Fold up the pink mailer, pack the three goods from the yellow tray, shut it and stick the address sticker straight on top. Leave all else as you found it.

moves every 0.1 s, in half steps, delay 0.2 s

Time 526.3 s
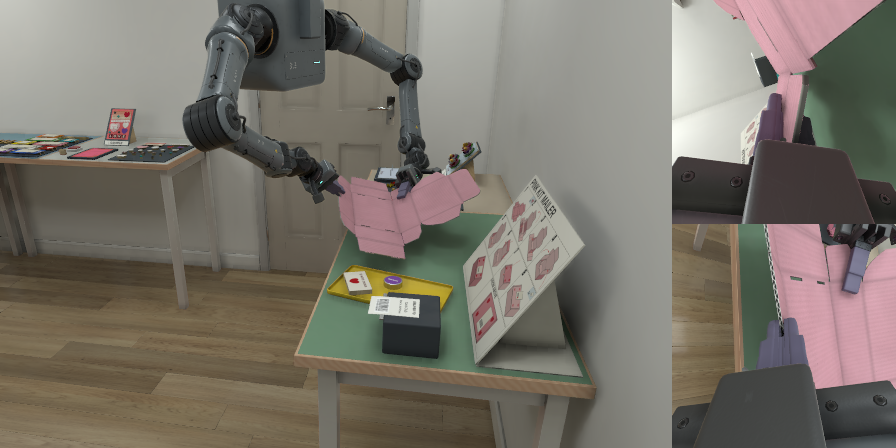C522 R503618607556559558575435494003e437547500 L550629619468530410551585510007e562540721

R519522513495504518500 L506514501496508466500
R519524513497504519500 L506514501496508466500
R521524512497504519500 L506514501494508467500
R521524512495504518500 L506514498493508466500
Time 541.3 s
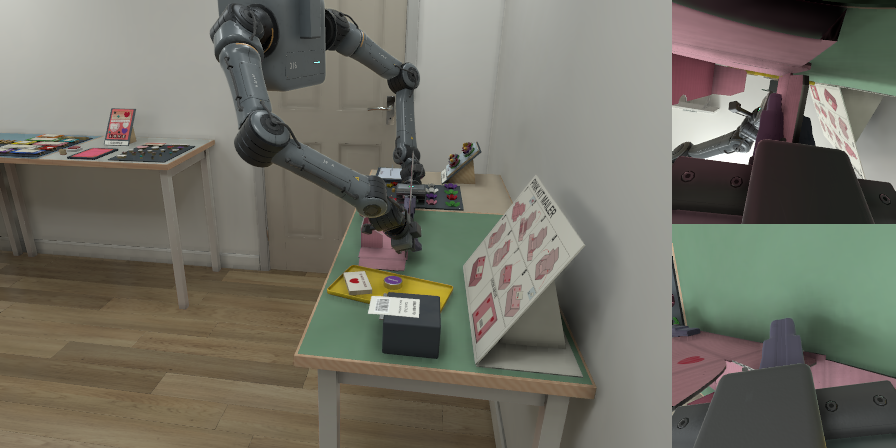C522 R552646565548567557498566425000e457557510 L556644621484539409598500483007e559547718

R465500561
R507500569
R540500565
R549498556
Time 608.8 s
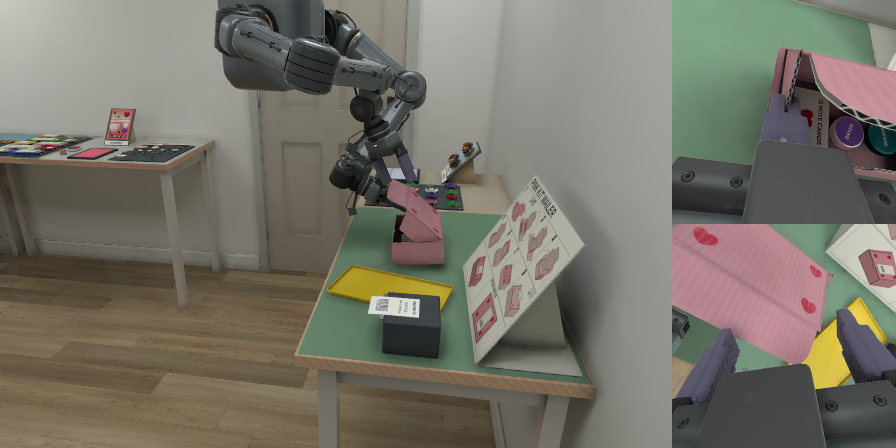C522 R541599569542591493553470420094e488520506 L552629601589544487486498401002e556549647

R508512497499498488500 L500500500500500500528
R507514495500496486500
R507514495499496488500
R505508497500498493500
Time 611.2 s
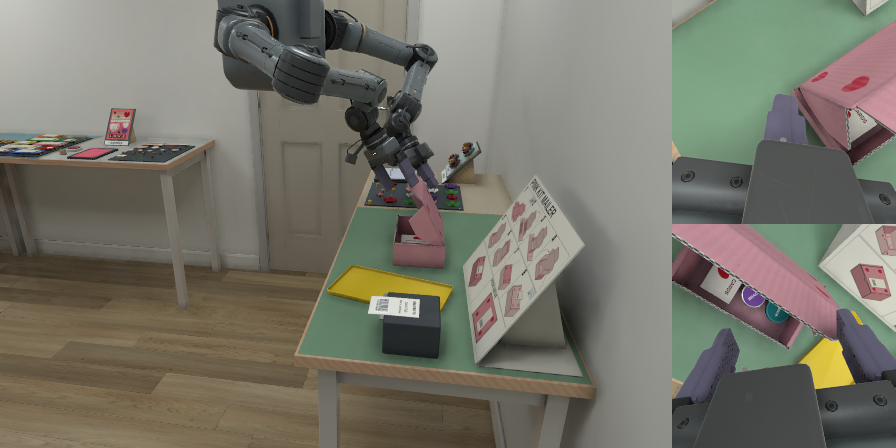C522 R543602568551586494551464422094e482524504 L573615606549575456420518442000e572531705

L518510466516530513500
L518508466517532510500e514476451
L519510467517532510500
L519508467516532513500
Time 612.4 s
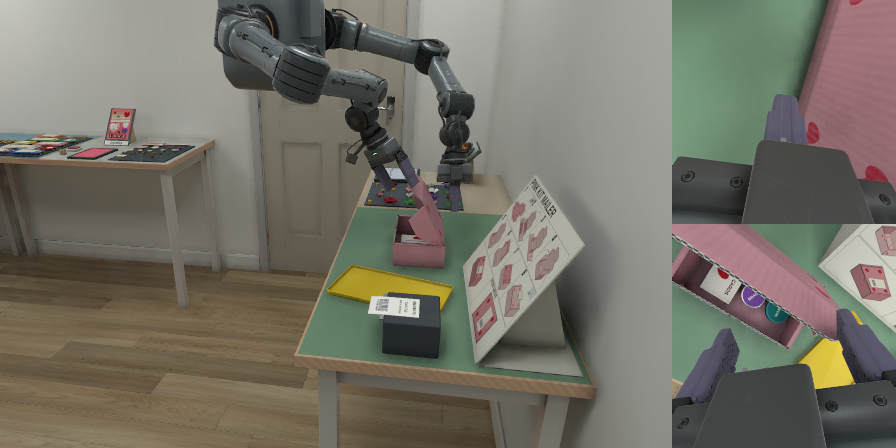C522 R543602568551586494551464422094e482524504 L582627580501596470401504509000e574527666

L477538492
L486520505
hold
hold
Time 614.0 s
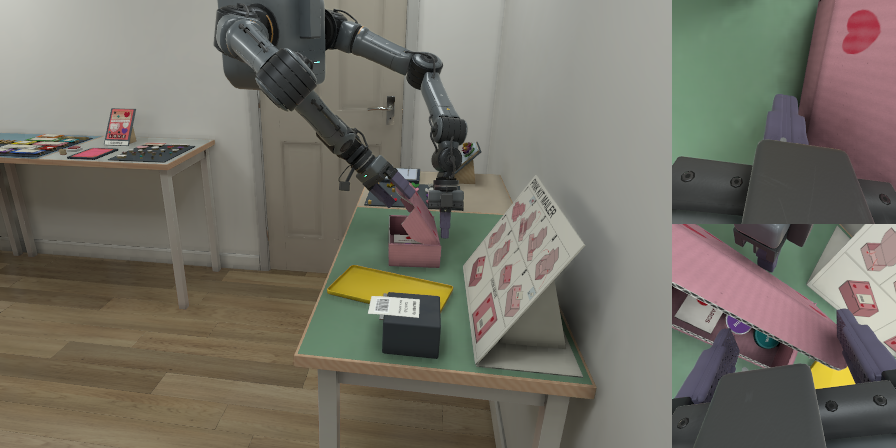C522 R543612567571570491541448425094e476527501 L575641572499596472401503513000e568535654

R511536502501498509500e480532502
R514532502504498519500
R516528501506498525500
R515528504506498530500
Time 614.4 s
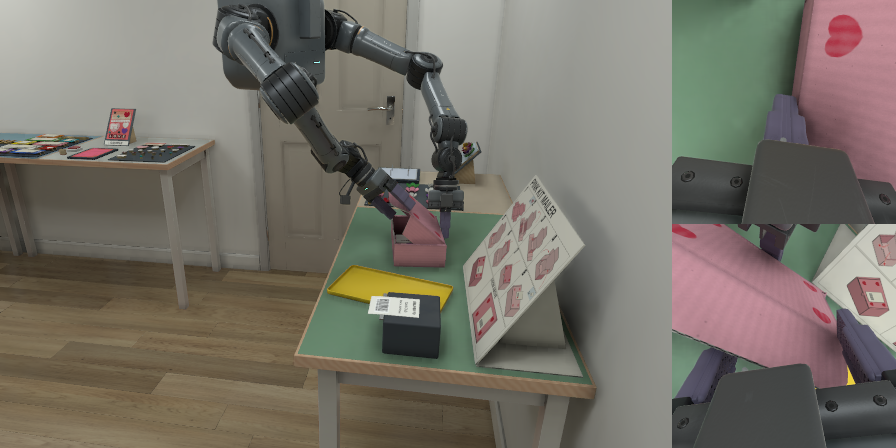C522 R544620567572569490541447425094e476533503 L576641572500596472401503512000e568535654

R509524496506500533500
R509522496507500534500
R503516498504500527500
hold
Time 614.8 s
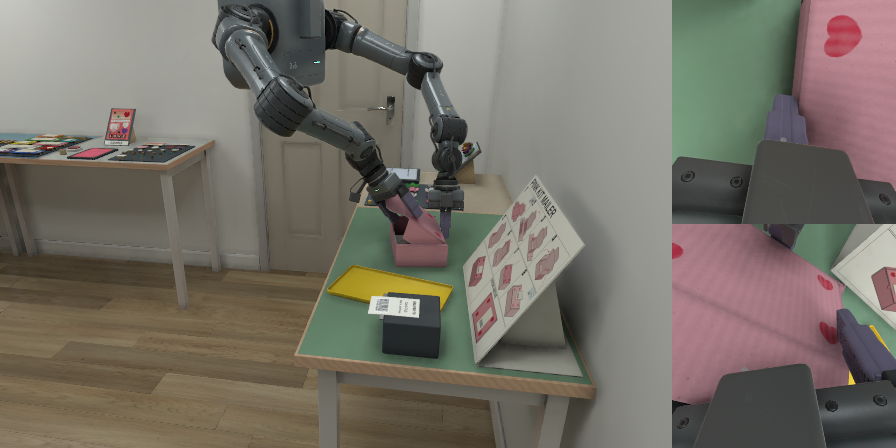C522 R548625567559580492549457424094e473540505 L575641572499596472401503513000e567535654

hold
R505518494502492513500
R507526493502484523500
R503530490502488528500
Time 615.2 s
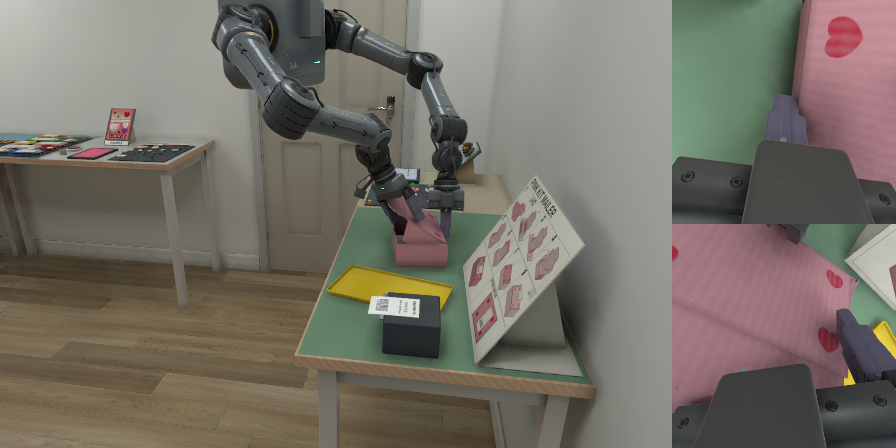C522 R548626567548588494554465424094e476542507 L575641572500596472401503512000e567535654

R493532493503496532500
R485530496501500533500
R482526498501502536500e547496533
R483524500504502537500 L498502504
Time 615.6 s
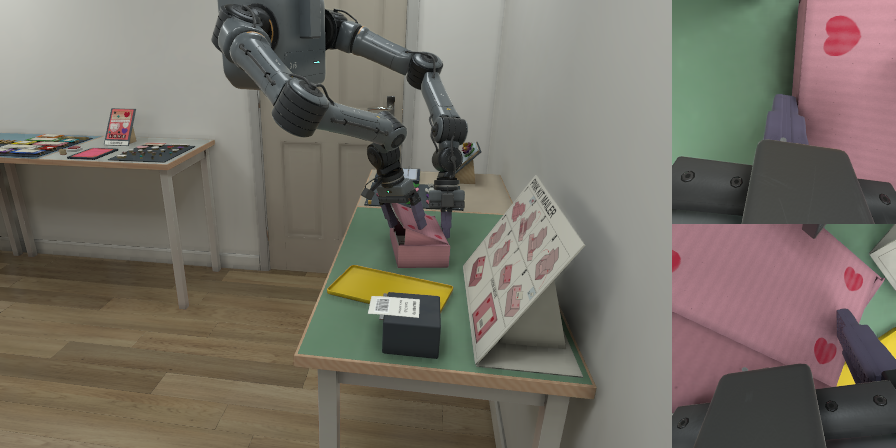C522 R548630567533594499566476429094e482541511 L576641572500596472401504512000e567535654

R486520500504502534500 L504500502
R486520500503500529500 L506500501
R491518501503500525500e533496530 L507500500
R494514502504502517500e525490519
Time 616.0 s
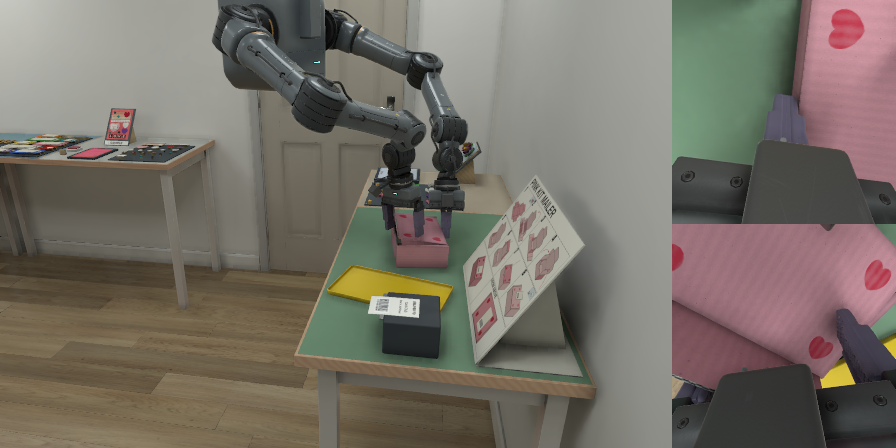C522 R545634566508600499570493429094e491541518 L576641572499596472401503513000e567535654

Re510496508
hold
hold
R492508496500486500500 L503482500496500505500
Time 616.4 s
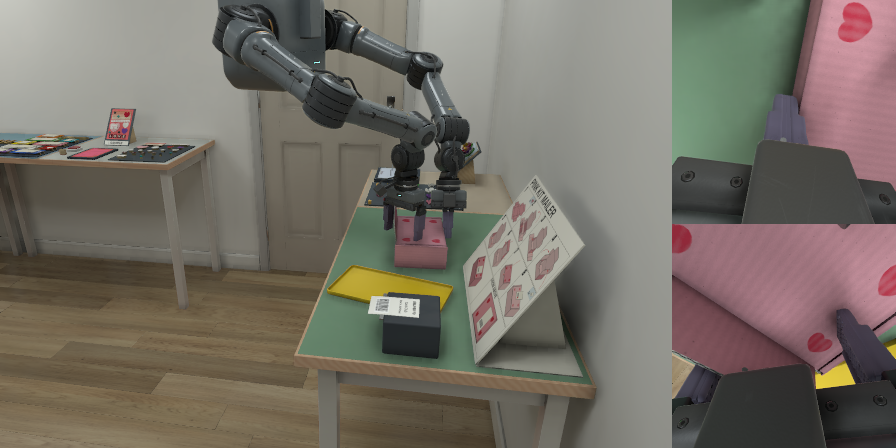C522 R544636566498600499570501428094e496539521 L577641572499596472401503513000e567535654

R489510491500474497500 L504464499490502510500
R489508488502470499500 L500454500485502513500
R489508488502468499500 L484454499484500516500
R489508488500468500500 L461470500486500515500
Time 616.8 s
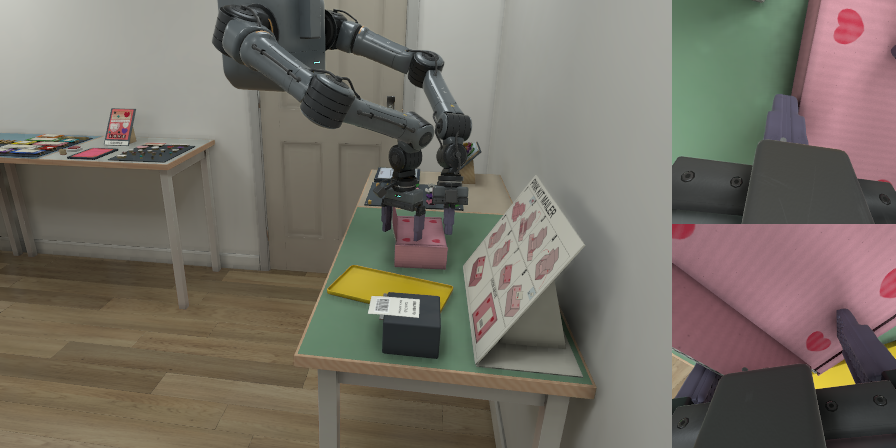C522 R544636565501600499576499435094e494539520 L577637572496595469401500513000e569534657

R491508487501468502500 L444494500488502511500e506508533
R491506487501468502500 L456514499493502507500
R491508484500468500500 L480522499
R494508485500468500500 L493522500
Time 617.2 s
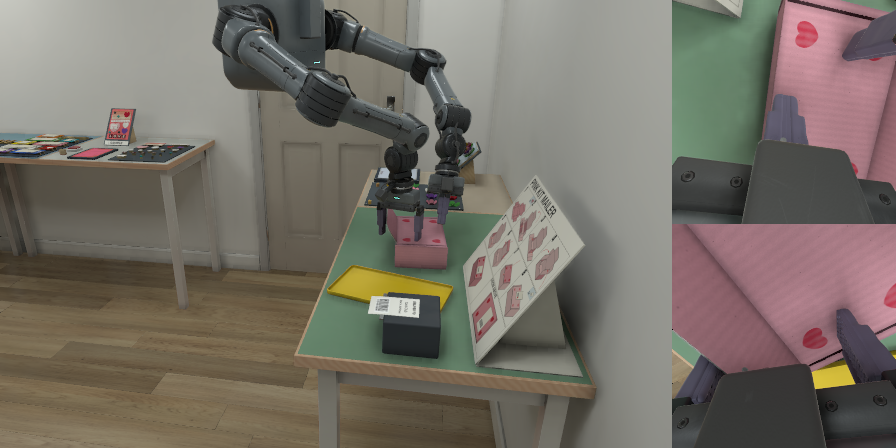C522 R542636563502600499589497454094e492537517 L570631572486590459401491514000e572533666

R492504486499468498500 L498518501
R486482498498472497500 L500512500
R479458512498478494500
R475458534499486496500e501478492
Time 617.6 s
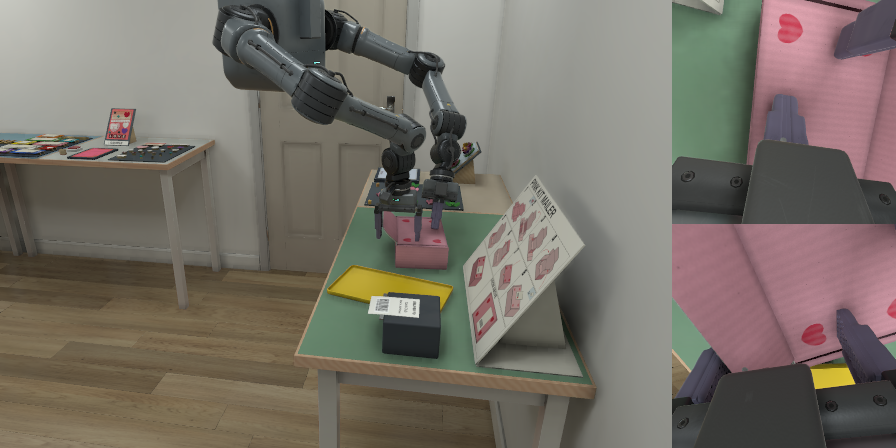C522 R541636561504600499596496473094e490536514 L567634572485589458402490515000e571536666

R471472552500492497500e512490506
R470480562499496498500e519502516
R471482557499496498500e521504519
R481488535
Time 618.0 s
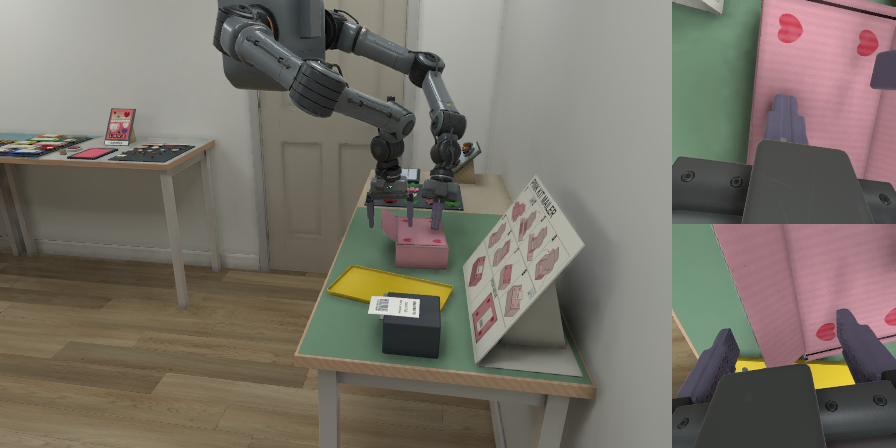C522 R535629567508600499599492488094e490532512 L567634572484589458402490515000e571536666

R492496510
R500500500
hold
R497500500
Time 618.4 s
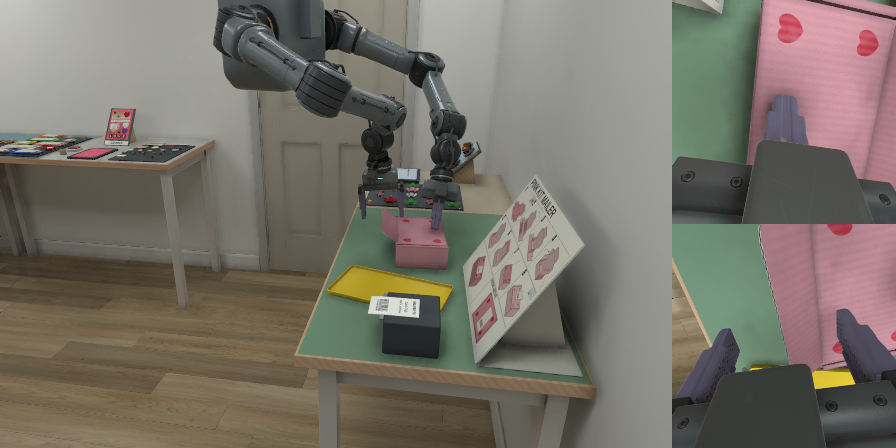C522 R531626575509600499599491489094e493533515 L567634572484589458402490515000e571536666

R483502504
R469504507499498498500
R462506509500496497500
R464510511
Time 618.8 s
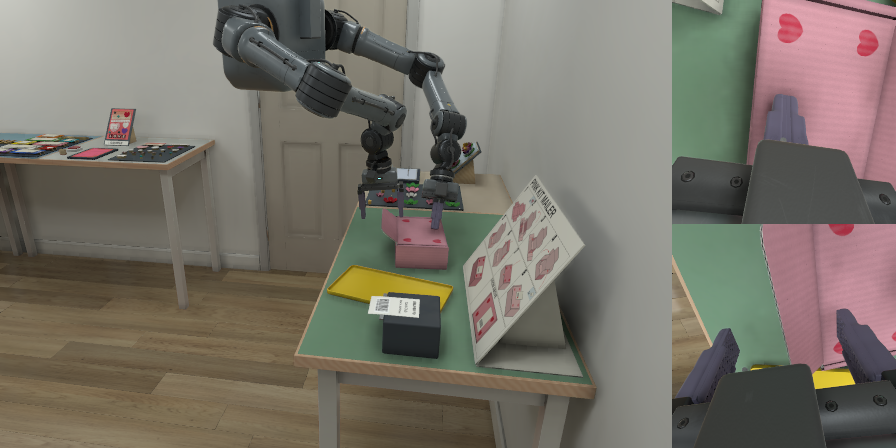C522 R530626576509600499599491489094e493533515 L567634572484589458402490515000e571536666

R468516510
R472522510
R477528506 L500510500500496500500
R482532503
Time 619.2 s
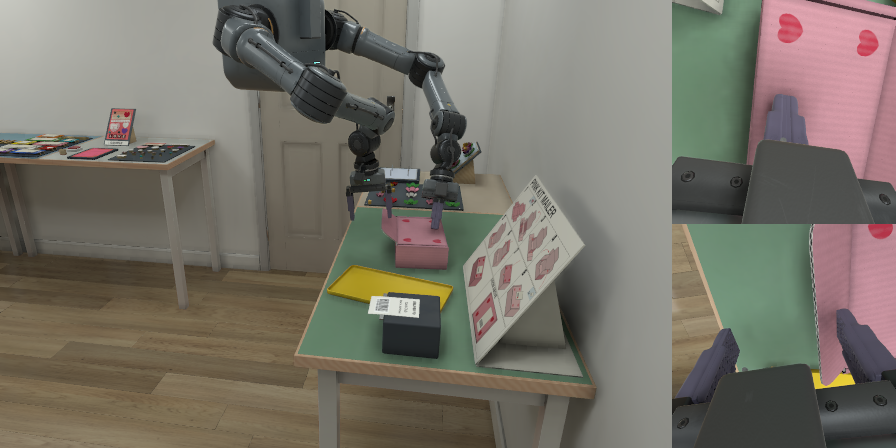C522 R522629578510599499599490491094e490536514 L567634572484589458402490515000e571536666

R490534500 L501510502
R494534499
R502530499
R504528499
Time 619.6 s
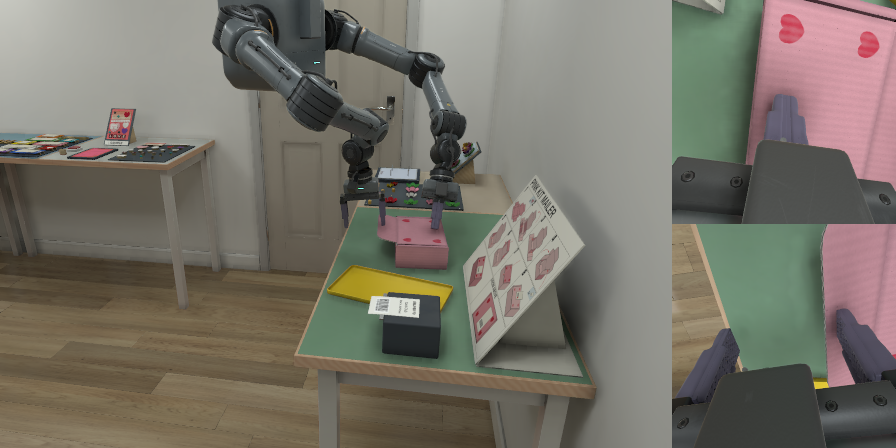C522 R519635579510599500599490491094e488540514 L567634572485589458401490514000e571536667

R509524499
R512522499 L500510500
R513516498 L501510502502498499500
R513512498500500500500
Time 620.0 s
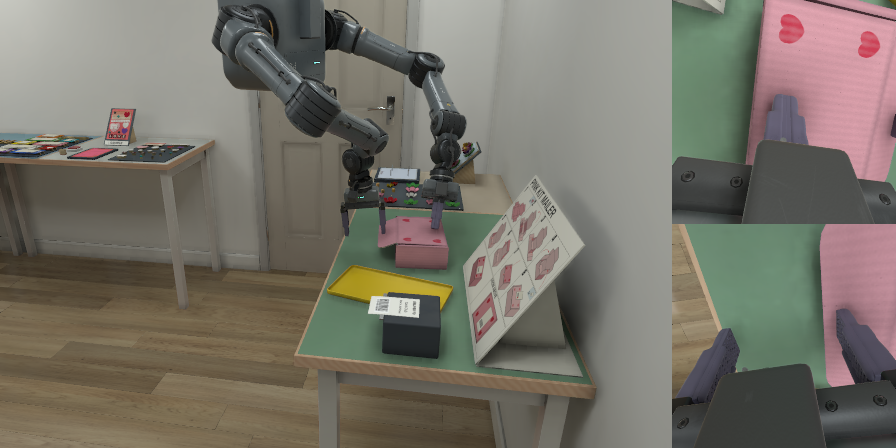C522 R519641579510599499599490491093e487543515 L567634572485589457401490514000e571536667

R514508500
R516504499e512494506 L503508500
R516500499
R515498497 L497508502500500500500
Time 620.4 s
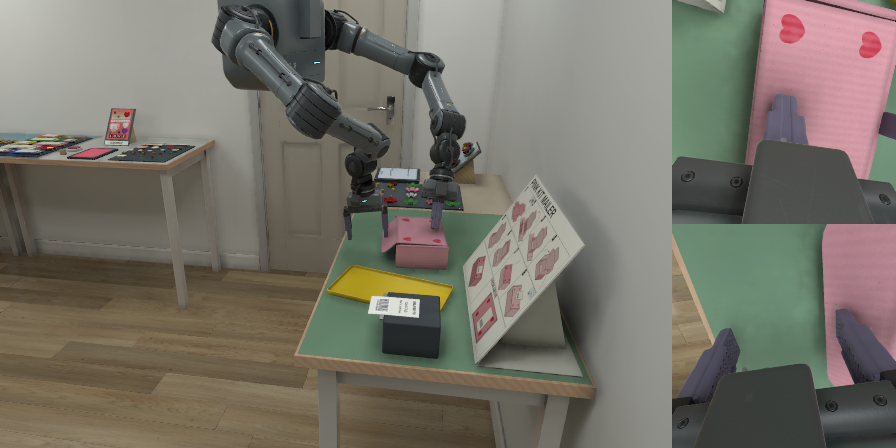C522 R521643579511599499599489492093e487544516 L567634572485589458401490513000e571536667

R513496498
R514494500 L495506503
hold
hold
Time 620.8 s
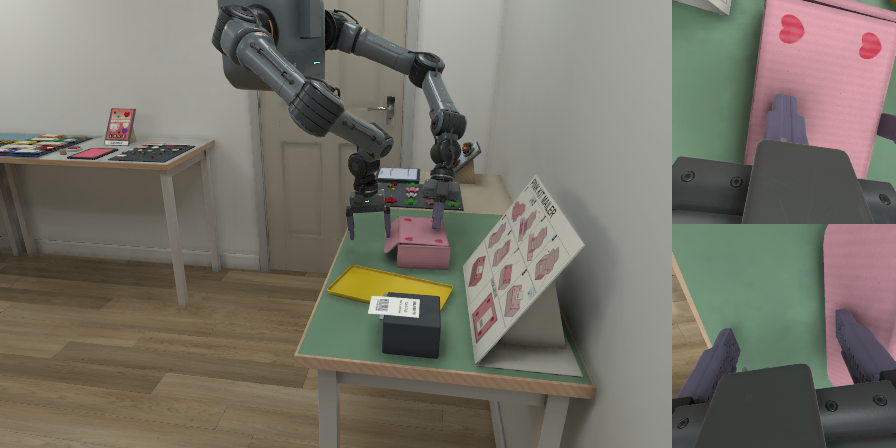C522 R523643578510600500599490492092e489543517 L568634572486589457401491512000e571536667

hold
hold
R497496500499502498500
R489492498
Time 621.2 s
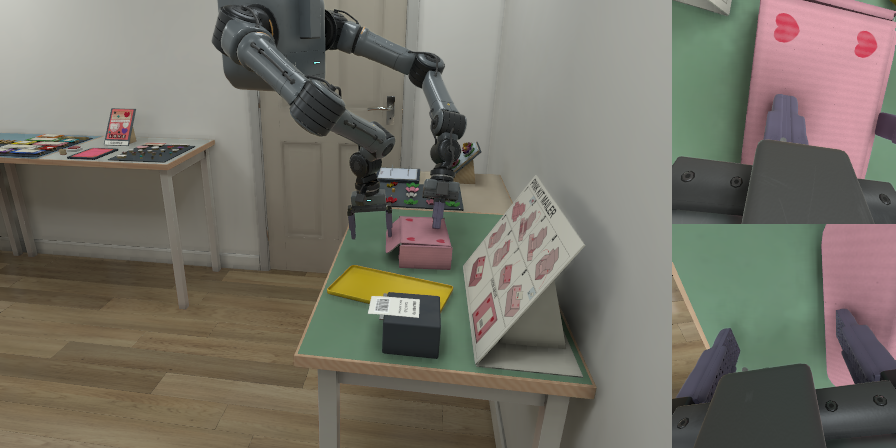C522 R524643578510600499599490491093e489542517 L568634572486589457401491512000e571536667

R486484498
R486474498502504499500
R490460492504516495500
R494452487503528490500 L496504501
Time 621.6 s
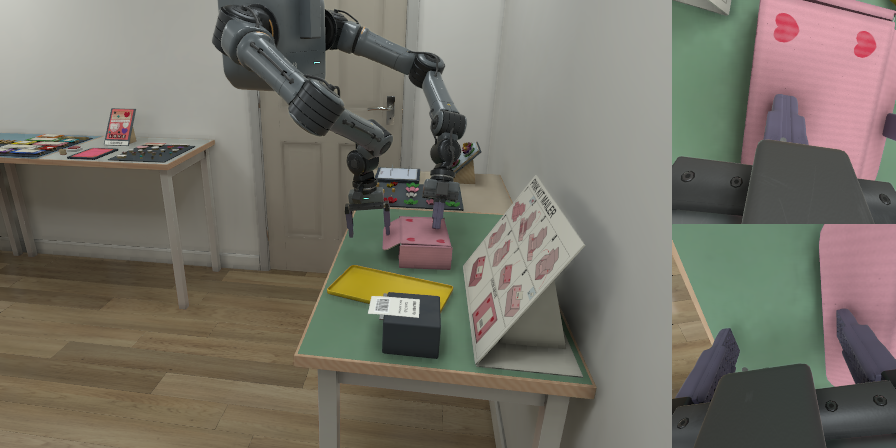C522 R522641578510599499599489491094e489542516 L568634572486589457401491513000e571536667

R498450487504532488500 L500498500
R505450487504532488500 L503490500
R523440481505532487500 L507484500
R541430479507532485500e493462476 L507482500
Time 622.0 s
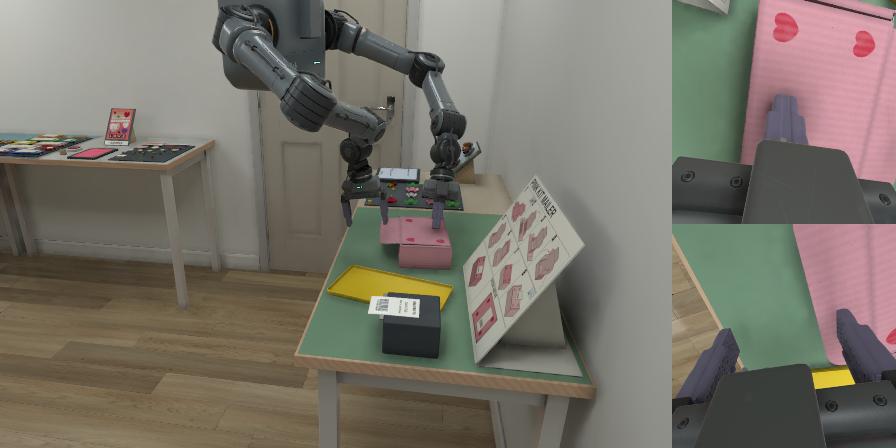C522 R521631576517599499595483473094e484539511 L568634572486589457401490513000e571536667

R553426475509532484500e496458481 L509480499
R562424474509532484500 L512480499502500499500
R565424474509530484500 L525490494509498491500
R564424472509530484500e505446487 L538500488517496486500
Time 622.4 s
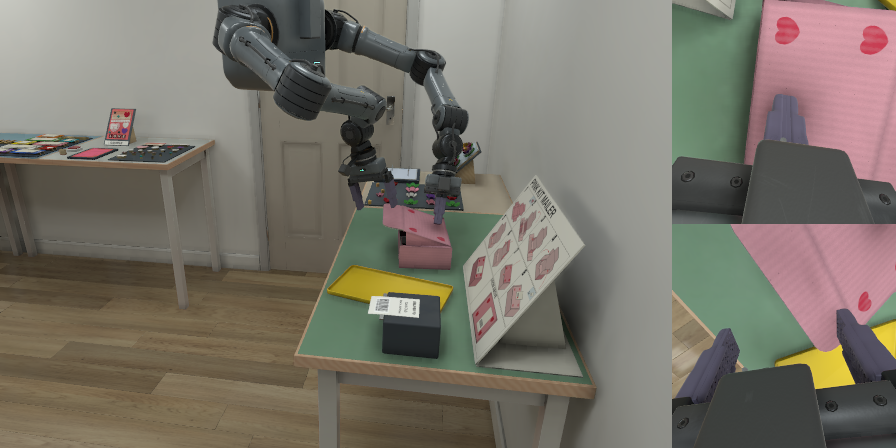C522 R529616571528596499583475450094e482531506 L569630572486589457401490513000e572534668

R563424471509532484500e511438492 L541506486520496483500
R560428475507528485500e509450491 L539512490517496483500
R537458486506516491500 L530534494512496489500
R510488498 L518554497507498495500
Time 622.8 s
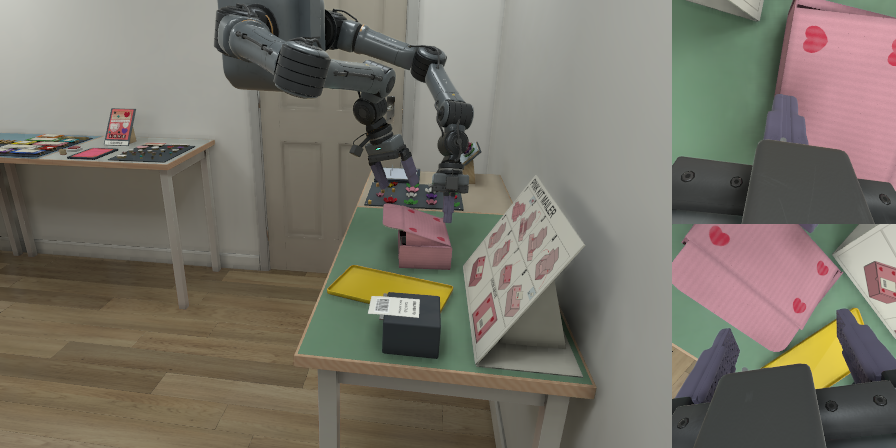C522 R543599565539592497565470430094e483520503 L577629570495594467401498510000e571530659

R498500501500502500500 L504540499
hold
hold
R500502500
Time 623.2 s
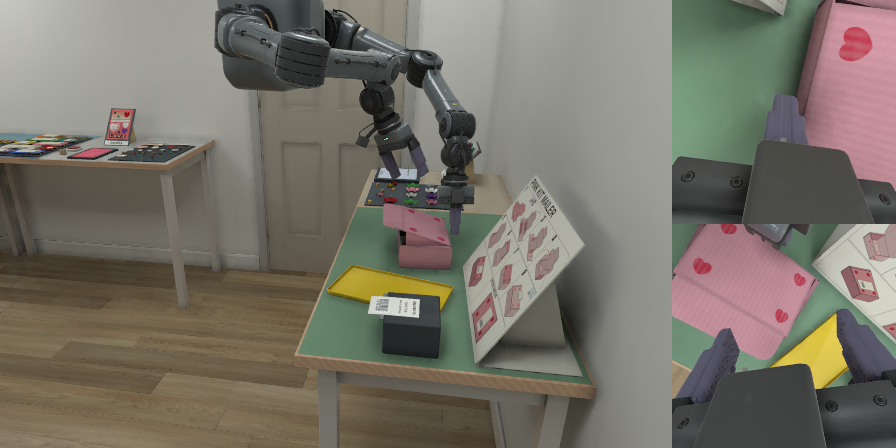C522 R547593563542591496558470424094e484517503 L581637569500596472400502508000e567534651

hold
hold
R486520500498498487500 L496514501
R471538503498498472500 L491528501500500497500
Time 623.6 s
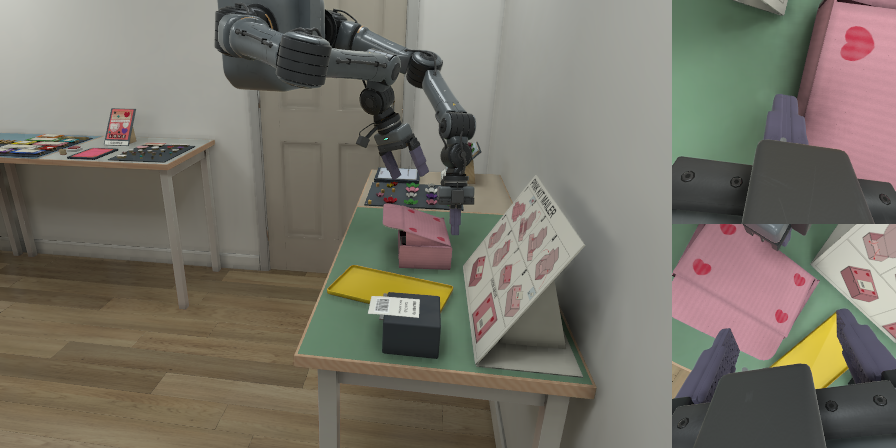C522 R547593564542591496558470424094e484517503 L581637569500596472400503508000e567534651

R462542505498500470500 L485522503
R466536504498500472500 L490506500500498500500
R475530503498498477500e413540478 L500500500
R478522500499498481500e421530485
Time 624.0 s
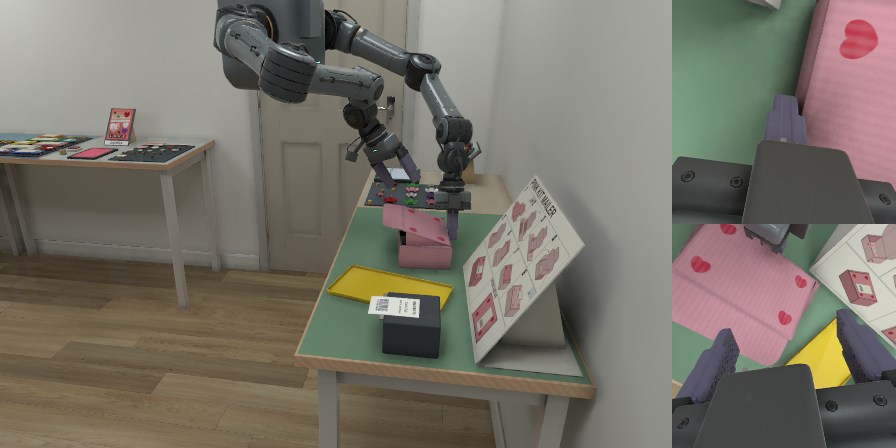C522 R542600564556583495553460425094e474525499 L579641569501596472400504509000e566536651

R482516503500500486500e444518490 Le500494497
R487514502500500486500e465510495
R487516502500498486500e483510500
R484518499500500486500e492522506
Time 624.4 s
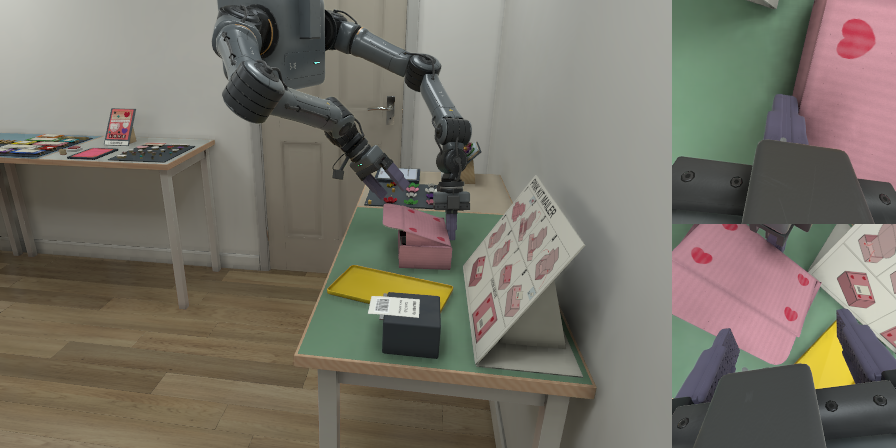C522 R537605565567574494547452426094e459531496 L579641569501596472400504508000e566536651

R487518499499500484500e498538514 L498500501
R486518498497500482500e497548519
R486518498496500481500e492554523
R496520498499500484500e486548522
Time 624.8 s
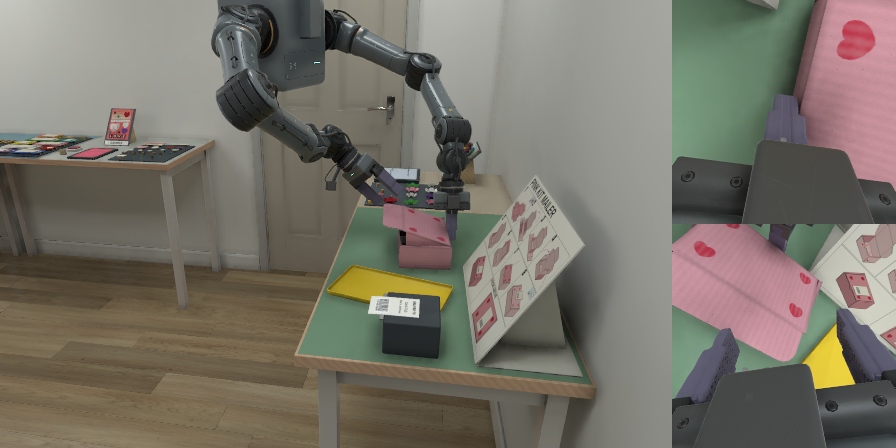C522 R534609565574567494542447426094e456536497 L579641569501596472400504508000e566535651

R509522499499502488500e484540519
R519520496499502491500e493528515
R523518498498500494500e504516509
R518512497
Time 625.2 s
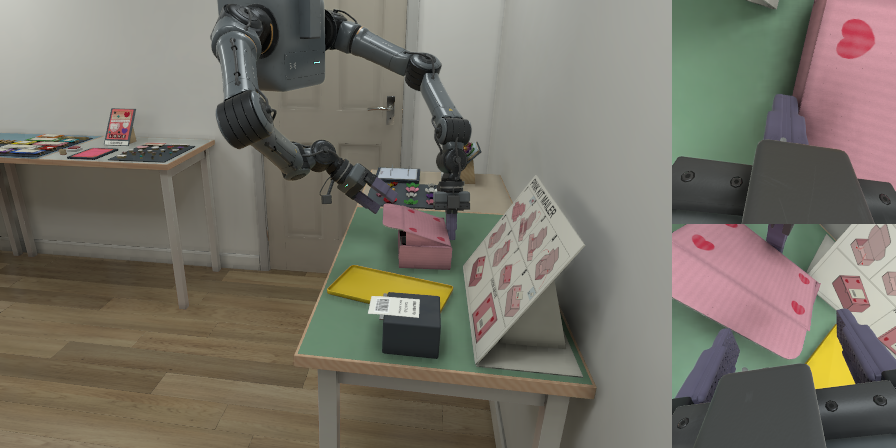C522 R533614565581558493536442427094e453546501 L579641569501596472400504508000e566535651

R507504500
hold
hold
R502512499500500497500
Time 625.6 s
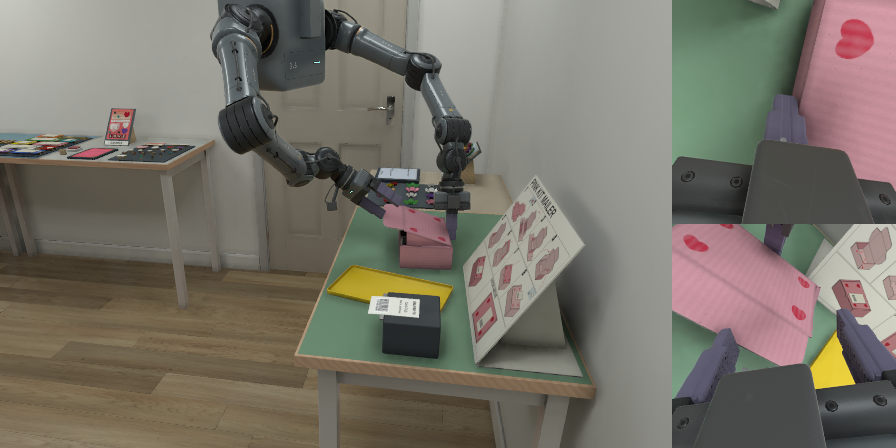C522 R536617565582556493534440427094e454548503 L579641569502596473400504508000e566535651

R502524499
R504528499498500494500
R506528498499500491500
R509526499500502486500
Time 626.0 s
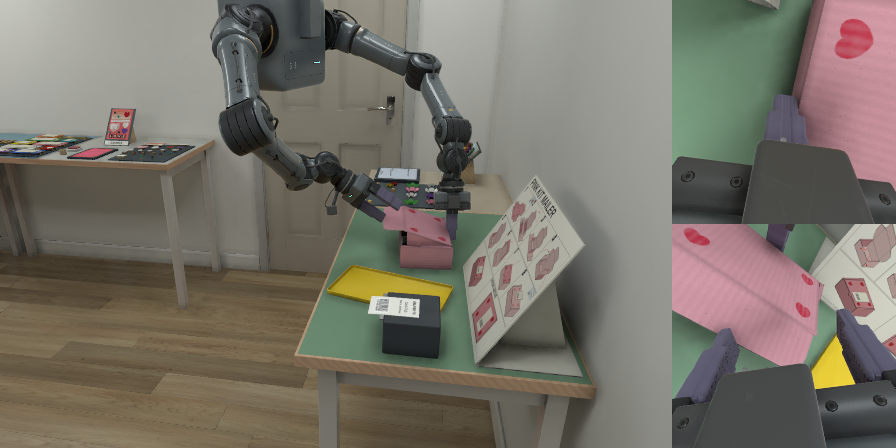C522 R536620564583555493534440427094e454550503 L579641569502596472400504507000e566535651

R513520498498502480500
R522508500498500480500
R528498498499500484500
R522496497e516506509
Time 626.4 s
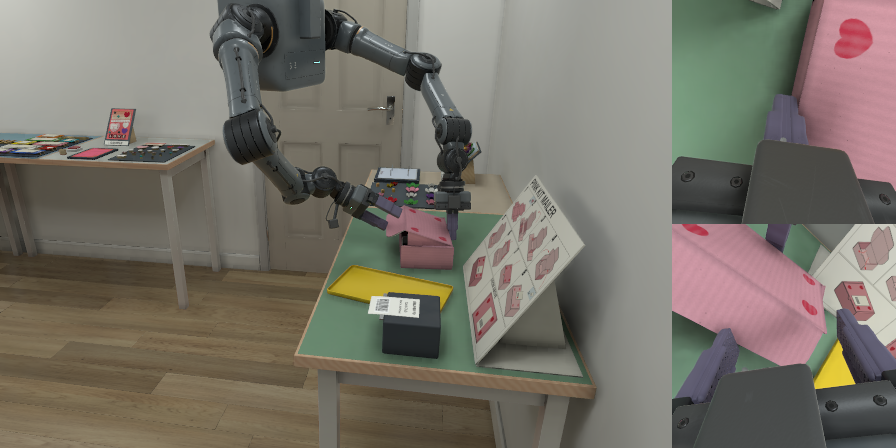C522 R538625564589546493527436428094e454556508 L580641569502596473400504507000e566535651

hold
R504498499
hold
R506496498
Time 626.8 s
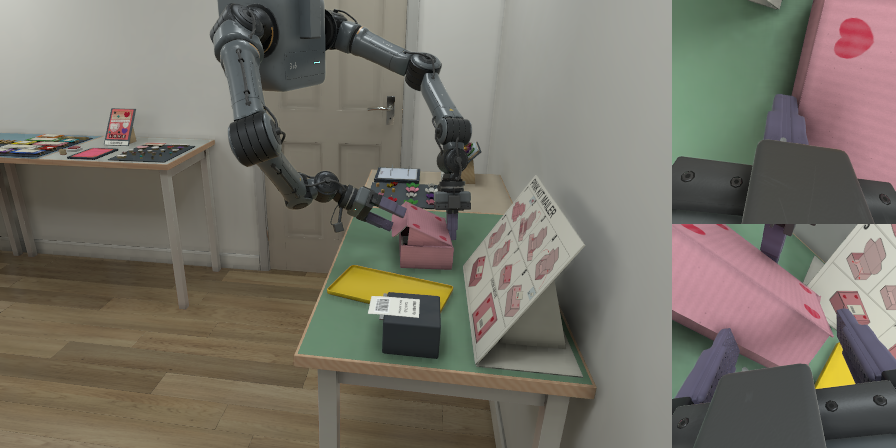C522 R541625564591542493524434428094e456557509 L580641569502596472400504508000e566535651

R517494500501502504500
R527490500502502510500
R534492500503500518500
R535498498502500523500
R530502498503502529500
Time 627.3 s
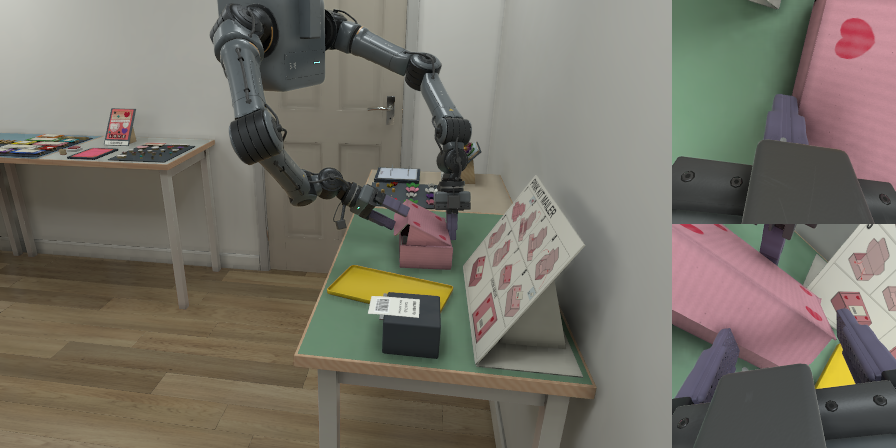C522 R543624564589546492527436428094e458555508 L580641569502596472400504508000e566535651

R526506499504502534500
R520508498503500532500
R517510496503500532500e515486497
R515510494501502533500
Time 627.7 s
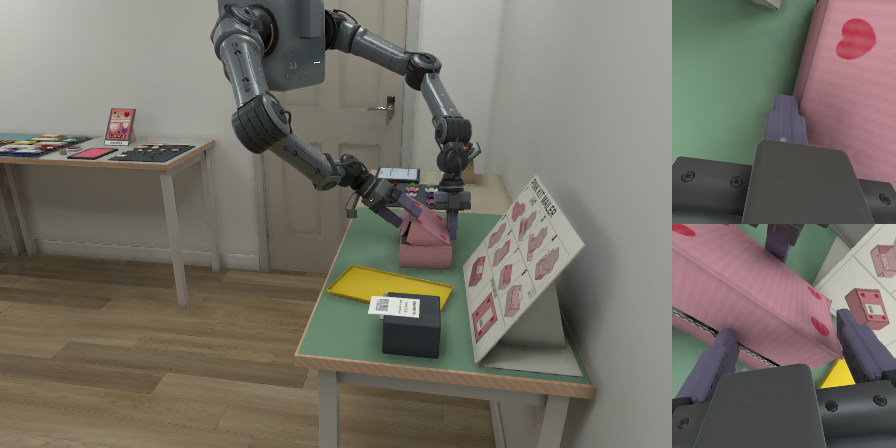C522 R549625565577564494540445427094e461548504 L580641569502596472400504508000e566535651

R515508494500502532500
R512510496502502530500
R509508496502502528500
R505504497501502519500
